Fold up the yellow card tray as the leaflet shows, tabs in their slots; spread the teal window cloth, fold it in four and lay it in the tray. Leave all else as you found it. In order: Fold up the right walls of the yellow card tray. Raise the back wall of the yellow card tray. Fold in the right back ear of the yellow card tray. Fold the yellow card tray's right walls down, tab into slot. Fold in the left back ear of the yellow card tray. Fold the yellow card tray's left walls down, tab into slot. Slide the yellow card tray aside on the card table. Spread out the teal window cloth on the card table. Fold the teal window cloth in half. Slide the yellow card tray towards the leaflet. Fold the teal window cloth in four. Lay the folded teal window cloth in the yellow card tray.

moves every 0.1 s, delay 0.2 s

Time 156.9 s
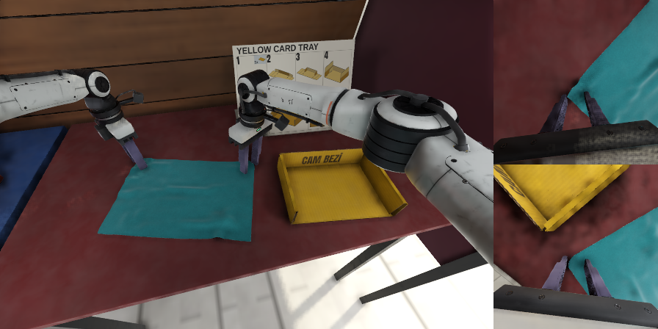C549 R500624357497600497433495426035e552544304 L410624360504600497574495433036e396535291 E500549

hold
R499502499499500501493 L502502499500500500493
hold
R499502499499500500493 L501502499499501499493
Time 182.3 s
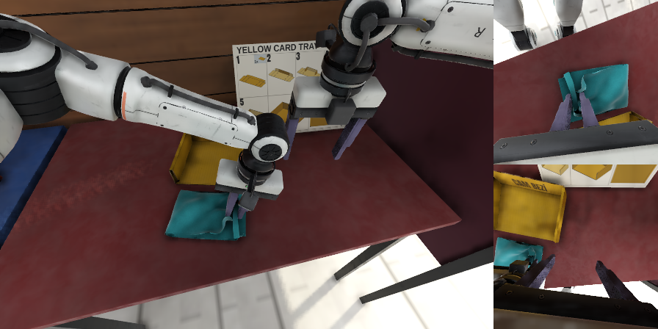C549 R534582329500599510600500500100e601518289 L490619312475597501403475504020e438524303 E500549

L503504500500500492500
L508506500499500486500
L517505499499500485500
L524501499500500487500
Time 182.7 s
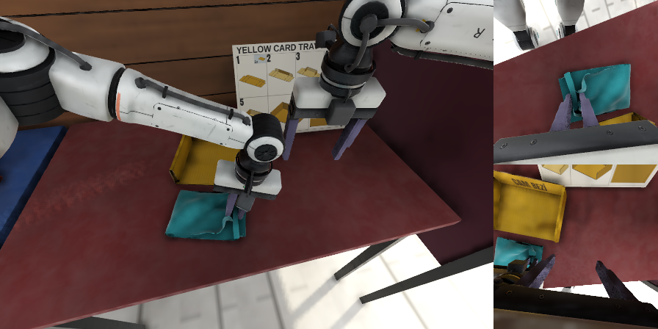C549 R533582328500599510600500500100e601518289 L491621312483599501402483504020e432525303 E500549

L520485499500500492500
L509469500500500496500
L489463501e481479494
L471465501e467478490
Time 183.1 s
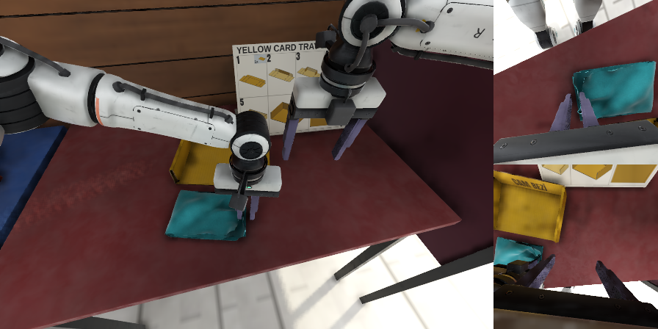C549 R533582328500599510600500500100e601518289 L499617312499600501400499504020e428525302 E500549

L460468501499500500500e459481486
L459472502499498500500e459485484
L465477504499492500500
L473482506499484500500
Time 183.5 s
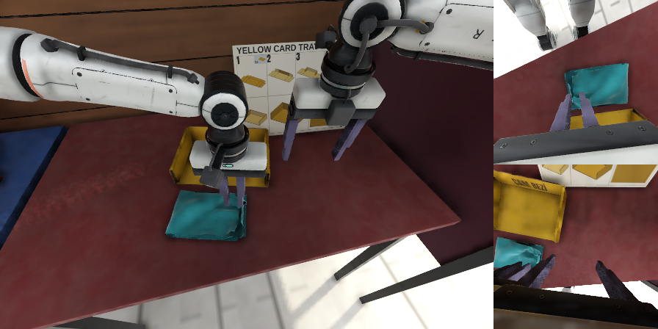C549 R534582328500599510600500500100e601518289 L486602313501600501400500503020e412516296 E500549

L483489508499477501500
L492495509500471501500
L498499510500466501500e505493500
L501502511499463501500e510493502
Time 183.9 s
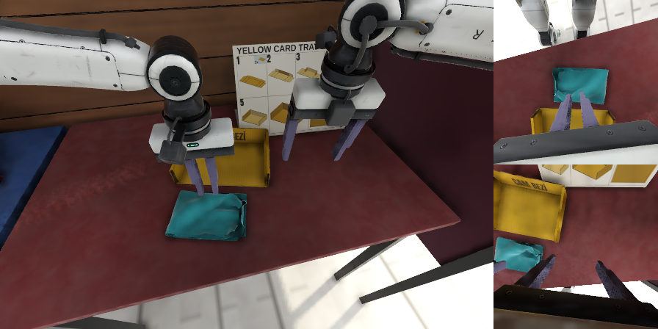C549 R534582328500599510600500500100e601519289 L476595315501600500403501476020e405514293 E500549

L503504511498462501500e511497504
L503506511498462501500e510500504
L503507511498462501500e511501505
L503508510497461502500e511502505
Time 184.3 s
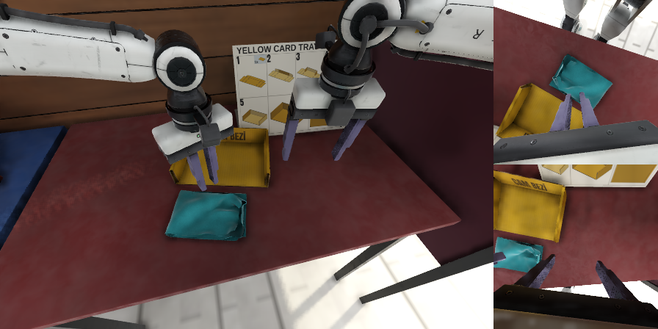C549 R534582328500599510600500500100e601518289 L477596321500600498437498423020e409512294 E500549

L503509510497461502500e511503505
L502509510497465502500e509503504
L501505506498478501500
hold
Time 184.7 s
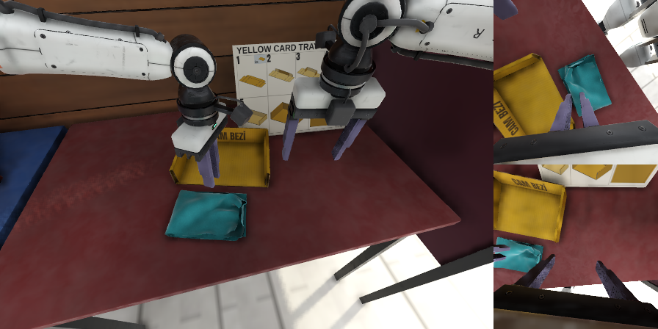C549 R534582328500599510600500500100e601518289 L478600325499600492489492401020e414513296 E500549

hold
L500500500
L501503499501500499514
L504516490502500496500
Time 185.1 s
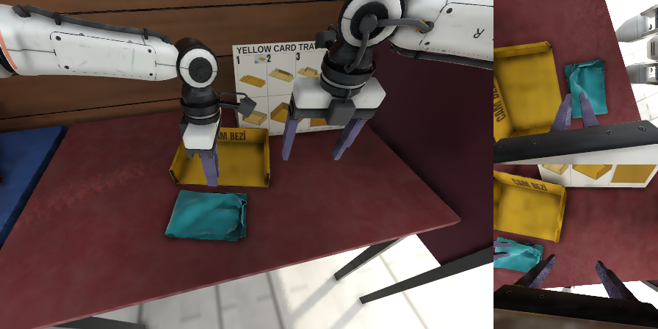C549 R533582328500599510600500500100e601518289 L478601326500600492496492400020e414514296 E500549

L506529481504500494500
L508535478505500493500
L509534480505500493500e490511499
L508530488503500495500e499510502
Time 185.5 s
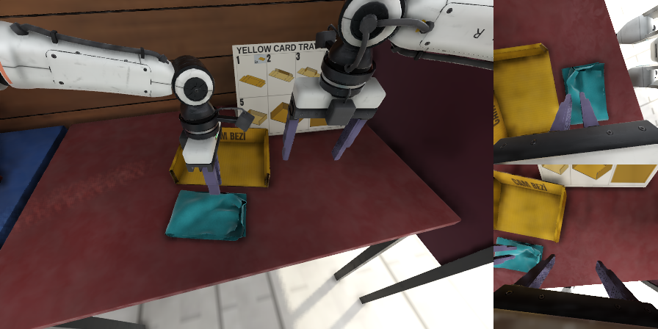C549 R534582328500599510600500500100e601518289 L480609320506600496496497400034e410518296 E500549

L509522497
L513514503500500499500
L517507507
L520503509
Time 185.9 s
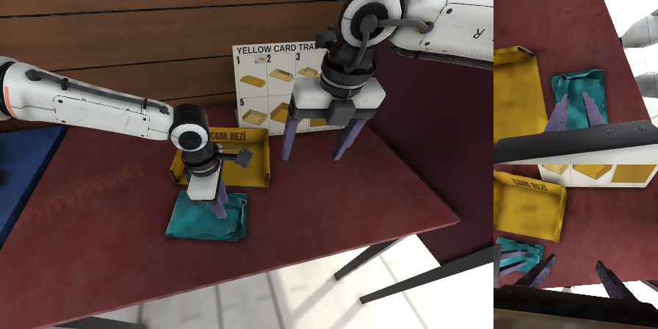C549 R534582328500599510600500500100e601518289 L484621316512599500496501400034e412522297 E500549

L521501510
L522500511
L522499511
L520495510
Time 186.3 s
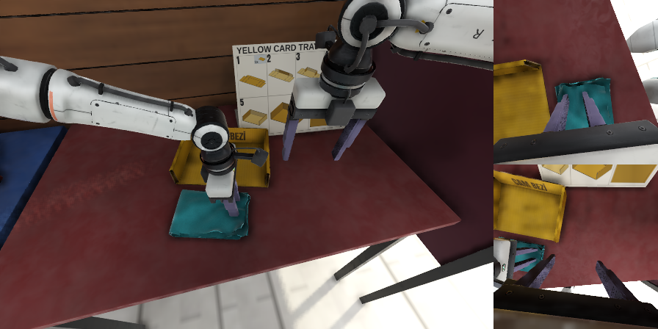C549 R534582328500599510600500500100e601518289 L494623321512599500496500400034e420525301 E500549

L516489508e515495502
L507479506500500500500e506487499
L496470504499500501500
L476470503498500504500
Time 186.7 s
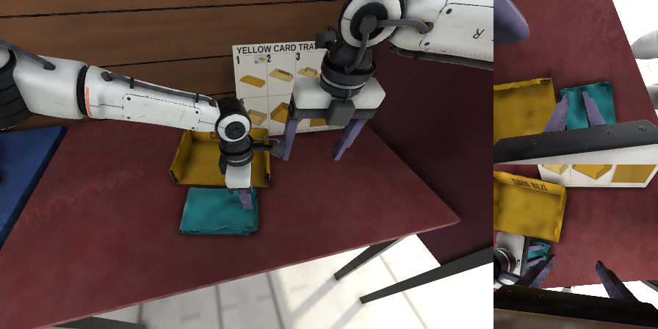C549 R534582328500599510600500500100e601518289 L501619324512599500496500400034e426523301 E500549

L459476502496500506500
L451480503495500507500e475488491
L453483502495501507500e479488491
L471489501497501505500
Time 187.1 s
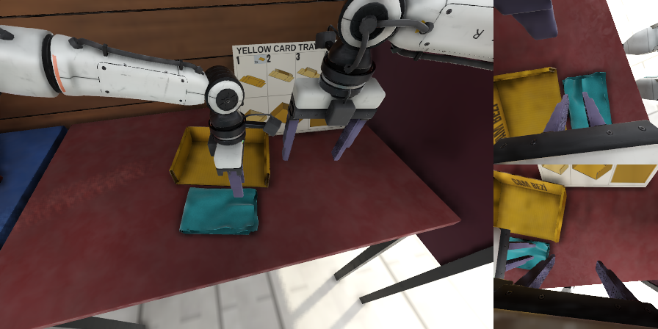C549 R534582328500599510600500500100e601518289 L488607326506600496496496400034e417517298 E500549

L490497500
hold
hold
L503518502500500500516
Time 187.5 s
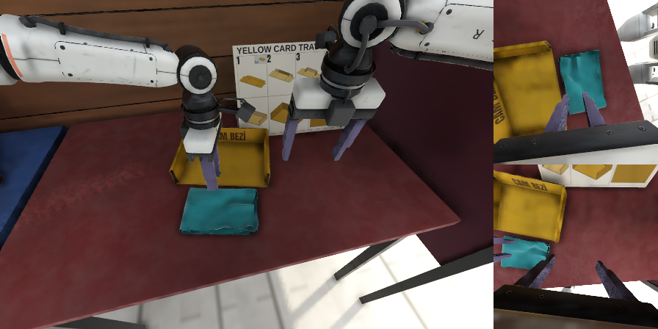C549 R534582328500599510600500500100e601518289 L478603326500600492495492400034e414516297 E500549

L506536504
L506541504
L506536504e513518507
L503528502
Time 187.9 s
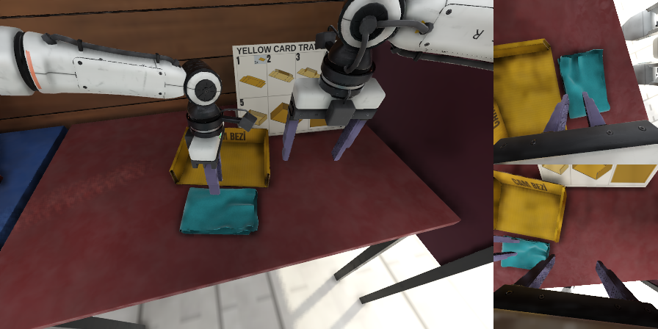C549 R534582328500599510600500500100e601518289 L479613327500600492495492400042e417523299 E500549

L501519500
L500510501
hold
hold
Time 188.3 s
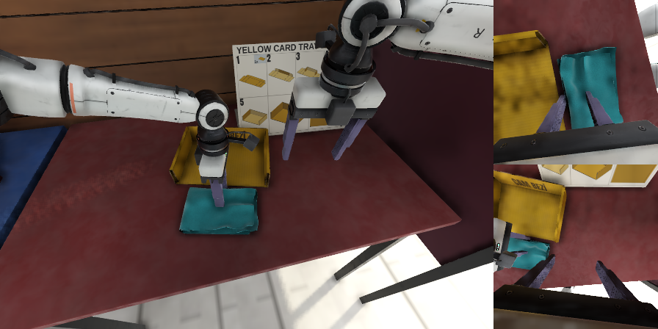C549 R534582328500599510600500500100e601518289 L480624328500600492495492400049e420527301 E500549

hold
L500502500499500500493
hold
hold
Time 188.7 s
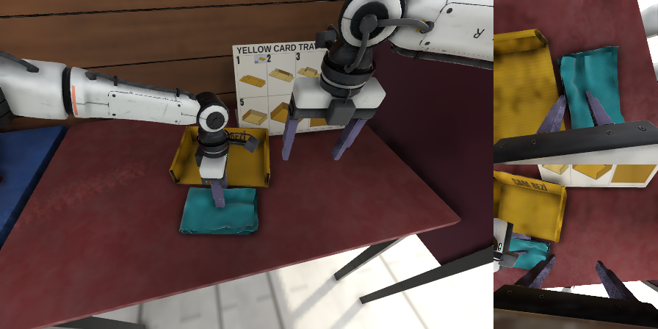C549 R534582329500599510600500500100e601518289 L481624328500600492496492400049e420527301 E500549

L500502499500500500493
hold
L500502499499500500493
hold
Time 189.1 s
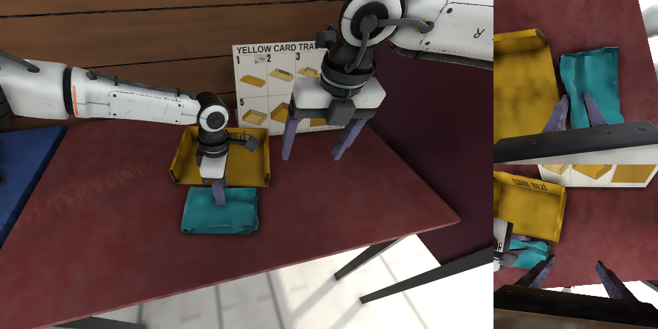C549 R534582328500599510600500500100e601518289 L481624328500600493496493400036e420527301 E500549

L500502500500500500493
hold
L500502500500500500493
hold
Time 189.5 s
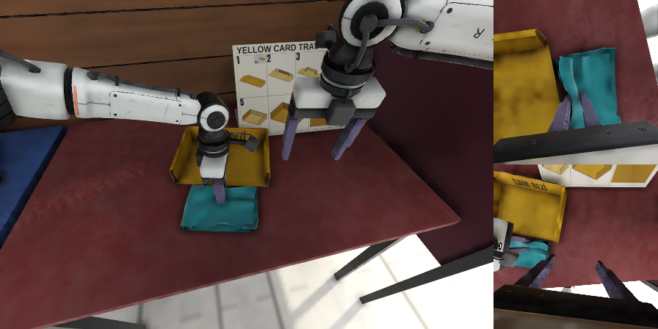C549 R534582329500599510600500500100e601518289 L481624328500600492496492400023e420527301 E500549

L499502500500500500493
hold
L499502501501500500495
hold
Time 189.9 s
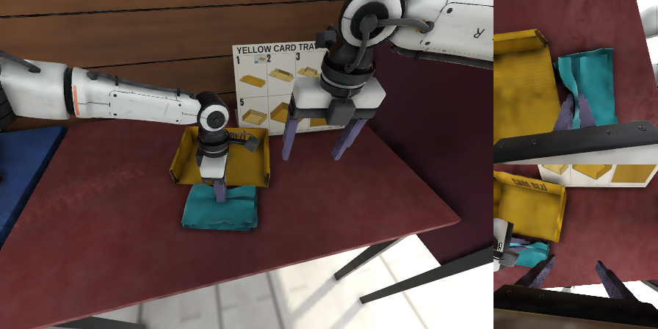C549 R534582328500599510600500500100e601518289 L481624328500600492496492400013e420527301 E500549

L499502501500500500496
L499498501
L500491500
L500485500
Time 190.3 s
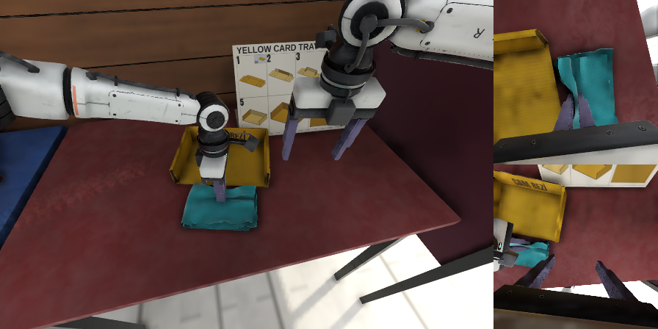C549 R534582328500599510600500500100e601518289 L480624328500600492496492400012e420527301 E500549

L500482500
L500486500
hold
hold
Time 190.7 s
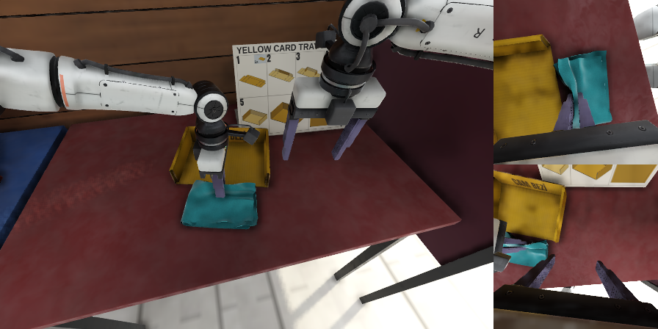C549 R534582328500599510600500500100e601518289 L481617328500600492496492400012e418524300 E500549

L500500500
hold
L500500501500500500490
L496498510503500499500
L491497521505501498500e492496497
L490497529505501496500e493499498
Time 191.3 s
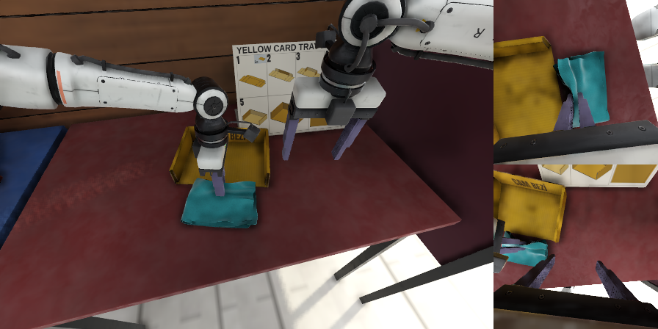C549 R534582328500599510600500500100e601518289 L480617328500600492496492400012e418524300 E500549

L492498534504500496500
L496500536503500496500
L498502537502500495500
L499503537501500495500
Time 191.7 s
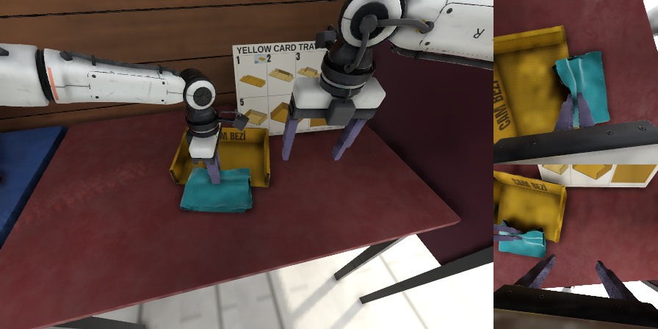C549 R534582328500599510600500500100e601518289 L477616342505600499495499400011e416526300 E500549

L499504536500500496500
L501506533501500497500e521514506
L501507531501500498500e525513505
L501507530501500498500e529514505
